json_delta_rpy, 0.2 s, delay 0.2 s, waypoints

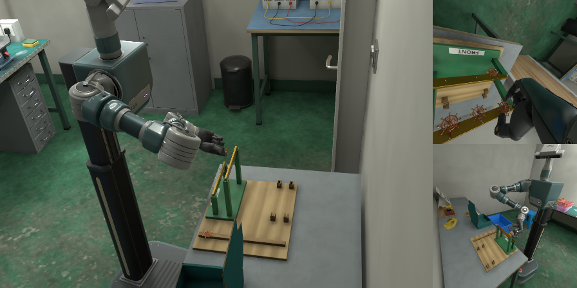R 378 90 965, 96 5 -29, -24 67 -70, 20, tips 17 23 107, 17 69 108, 6 45 64, -10 43 57, -22 41 52. Base. Camera 956 -1072 1938, -38 72 -58, 91 40 -10

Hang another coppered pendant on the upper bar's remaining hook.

{"arm": {"position": {"x": 7.4, "y": 3.8, "z": -6.0}, "rotation": {"roll": 0.1, "pitch": 0.4, "yaw": 0.0}, "grip": 0.05, "thumb": {"thumb_x": 0.1, "thumb_y": 3.0, "thumb_z": -1.3}, "index": {"index_x": 0.9, "index_y": -5.9, "index_z": -2.1}, "middle": {"middle_x": 0.0, "middle_y": -0.9, "middle_z": 1.5}, "ring": {"ring_x": -0.1, "ring_y": 0.1, "ring_z": -0.3}, "little": {"little_x": 0.1, "little_y": -0.7, "little_z": 0.8}}, "base": {"forward": -0.1, "left": -0.6, "turn_left": 0.0}}
